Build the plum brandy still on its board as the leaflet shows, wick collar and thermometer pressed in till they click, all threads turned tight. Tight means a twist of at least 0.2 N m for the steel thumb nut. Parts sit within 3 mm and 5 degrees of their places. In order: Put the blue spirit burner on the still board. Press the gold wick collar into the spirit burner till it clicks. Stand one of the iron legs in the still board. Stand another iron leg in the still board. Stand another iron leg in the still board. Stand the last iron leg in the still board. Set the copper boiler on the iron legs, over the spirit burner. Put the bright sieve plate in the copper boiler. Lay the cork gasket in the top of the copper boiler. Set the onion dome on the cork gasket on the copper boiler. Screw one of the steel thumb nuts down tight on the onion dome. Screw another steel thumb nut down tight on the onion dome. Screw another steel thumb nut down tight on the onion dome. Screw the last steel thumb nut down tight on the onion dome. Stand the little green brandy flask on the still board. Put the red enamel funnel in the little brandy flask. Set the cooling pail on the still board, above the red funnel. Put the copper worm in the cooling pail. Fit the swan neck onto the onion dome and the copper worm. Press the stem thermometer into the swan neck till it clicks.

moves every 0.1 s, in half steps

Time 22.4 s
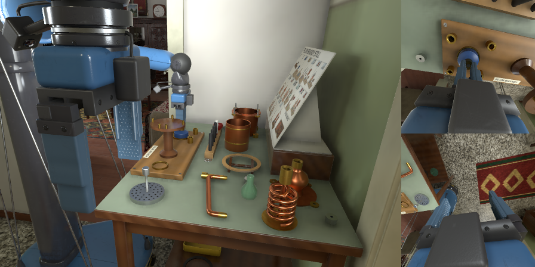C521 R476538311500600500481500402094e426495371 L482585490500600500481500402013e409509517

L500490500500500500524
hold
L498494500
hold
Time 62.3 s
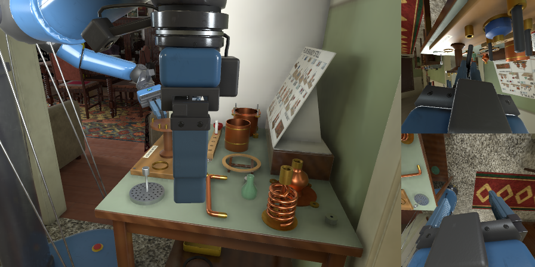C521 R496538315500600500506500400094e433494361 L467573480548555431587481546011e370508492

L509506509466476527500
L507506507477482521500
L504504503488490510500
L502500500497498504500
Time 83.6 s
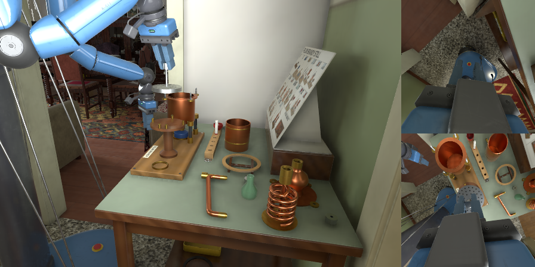C521 R476525451517591537591500459017e402509395 L442604533500600500554500416027e381509495

R517500606502464500500
R517502606502464500500
R515504605500464500500
R515504603500464500500
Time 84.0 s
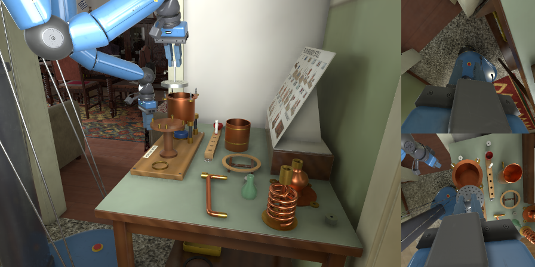C521 R479526474506592540599500486017e415505406 L442604533500600500554500416027e381509495

R514506595502468500500
R512508585502472500500
R509512562500478500500
R506514539500484498500
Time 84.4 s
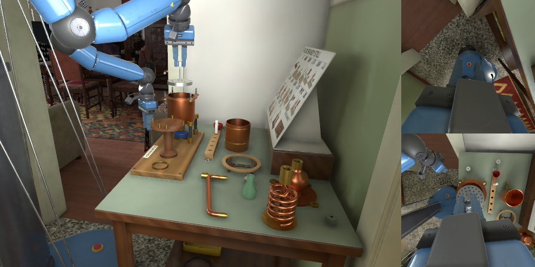C521 R482528490497591540600501506017e424499417 L442604533500600500554500416027e381509495

R503510519
hold
hold
hold
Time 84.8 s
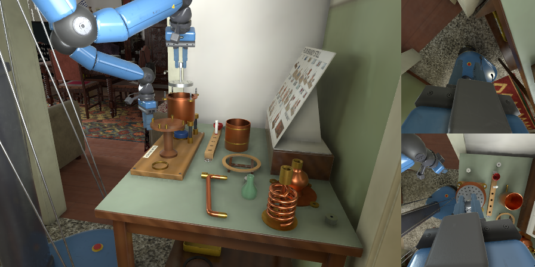C521 R482529492497591541600500507017e425499418 L442604533500600500554500416027e381509495

R500512498500500502500
R502526498
R500536498
R500542500
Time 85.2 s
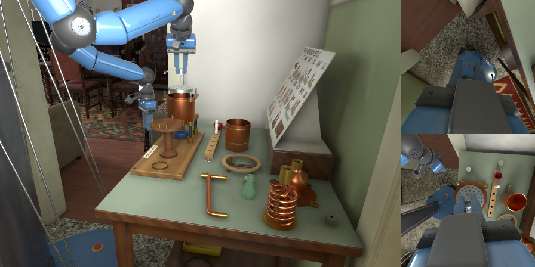C521 R482535492496591541600501507017e425499418 L442604533500600500554500416027e381509495

R498554500
R498564500
R500568500
R500568500
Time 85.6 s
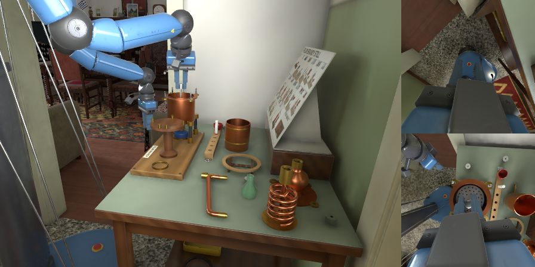C521 R482549492496591541600501508017e423500416 L442604533500600500554500416027e381509495

R500564498
R500558498
R498542498
R498526500
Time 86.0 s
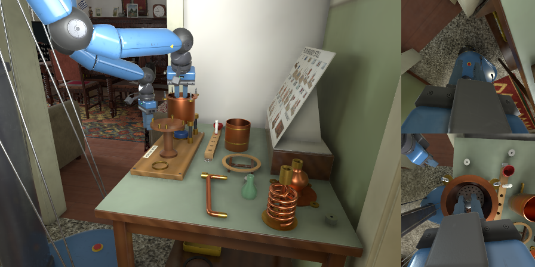C521 R482561491496591541600501507017e423500416 L442604533500600500554500416027e381509495

R498512500
hold
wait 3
R500502500500500500510
hold
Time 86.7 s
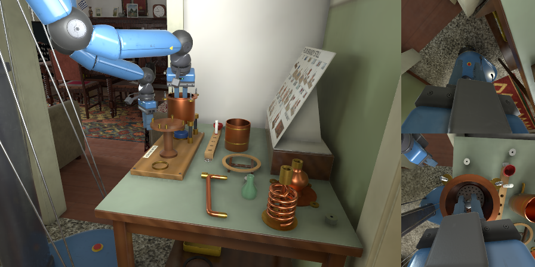C521 R482562491497591541600500507017e423500416 L442604533500600500554500416027e381509495

hold
hold
hold
hold
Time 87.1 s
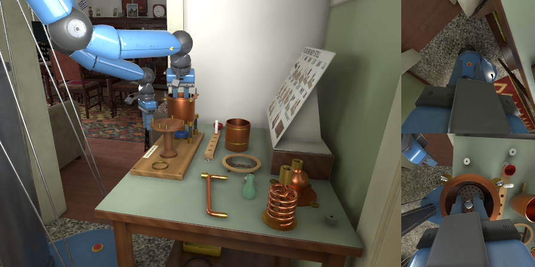C521 R482562491497591541600500507027e423500416 L442604533500600500554500416027e381509495

R500488500
R500468500
R505448495498502500500
R513430484492504499500
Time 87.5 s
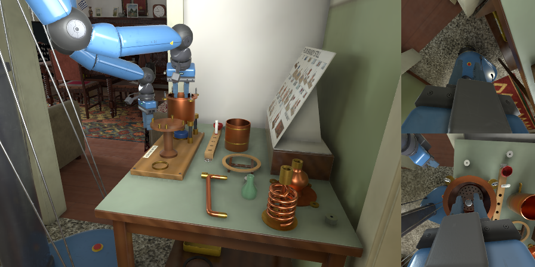C521 R482556491497591540600500507027e423500416 L442604533500600500554500416027e381509495

R527428466488508500500
R545440444486510500500
R557458428484510500500
R562474420484510502500
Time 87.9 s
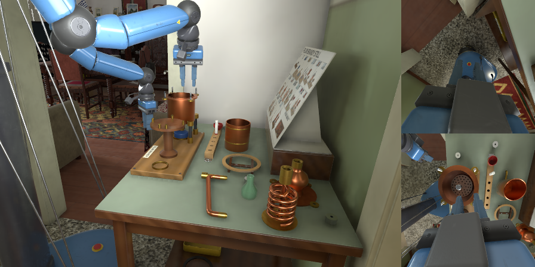C521 R491543480500595531600500500027e427499415 L442604533500600500554500416027e381509495

R565488417484510502500
R565496415484510500500
R563504416484508500500
R563512416482510501500
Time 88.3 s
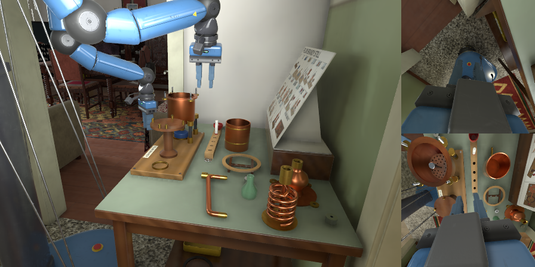C521 R505542461501598519600501493027e435496413 L442604533500600500554500416027e381509495

R560526420482510501500
R558540426484510502500
R548554438486510502500
R533566454486508500500
